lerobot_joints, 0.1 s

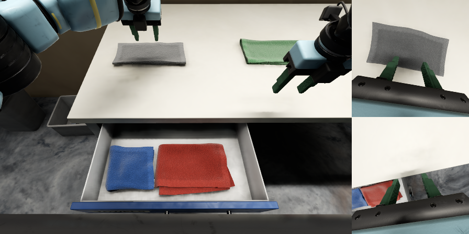R joints 132 59 -90 115 90 -90 56, 502 -281 910, 16 0 -99, 0 -100 0, 53. L joints 126 7 -87 45 76 -77 39, 749 99 899, 37 1 -93, 0 -100 -1, 55. Torso joints 319. Base. Head 0 56. Camera 213 0 1207, 56 0 -83, 0 -100 0
{"right_j1.pos": 132.0, "right_j2.pos": 58.6, "right_j3.pos": -90.0, "right_j4.pos": 114.7, "right_j5.pos": 89.9, "right_j6.pos": -89.7, "right_j7.pos": 56.0, "right_grip.pos": 48, "left_j1.pos": 125.6, "left_j2.pos": 7.1, "left_j3.pos": -87.1, "left_j4.pos": 45.1, "left_j5.pos": 75.9, "left_j6.pos": -77.3, "left_j7.pos": 39.0, "left_grip.pos": 50, "t1.pos": 319.1, "forward.pos": 0.0, "left.pos": 0.0, "turn_left.pos": 0.0, "pan.pos": 0.1, "tilt.pos": 55.9}

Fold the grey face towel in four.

{"right_j1.pos": 132.1, "right_j2.pos": 58.6, "right_j3.pos": -90.0, "right_j4.pos": 114.8, "right_j5.pos": 90.0, "right_j6.pos": -89.7, "right_j7.pos": 56.0, "right_grip.pos": 48, "left_j1.pos": 125.6, "left_j2.pos": 8.4, "left_j3.pos": -87.0, "left_j4.pos": 46.8, "left_j5.pos": 75.7, "left_j6.pos": -77.6, "left_j7.pos": 39.4, "left_grip.pos": 50, "t1.pos": 319.1, "forward.pos": 1.0, "left.pos": -5.6, "turn_left.pos": 0.0, "pan.pos": 0.1, "tilt.pos": 56.0}
